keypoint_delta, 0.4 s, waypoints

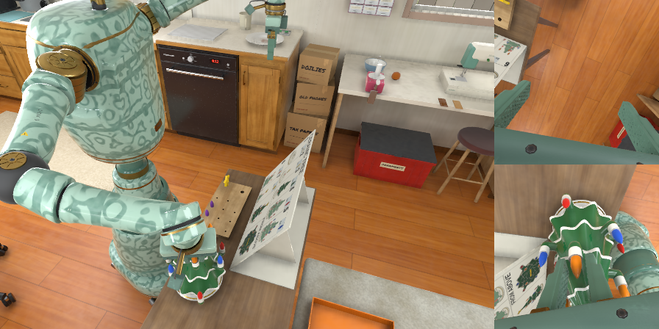R -111 635 403, -2 96 28, -99 1 -10, 22. L 96 395 1090, 0 100 0, 15 0 99, 110. Base. Camera 824, 1 65 76, 100 -2 0

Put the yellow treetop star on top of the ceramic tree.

R500431506504499503495498505 L500500500 B500500500
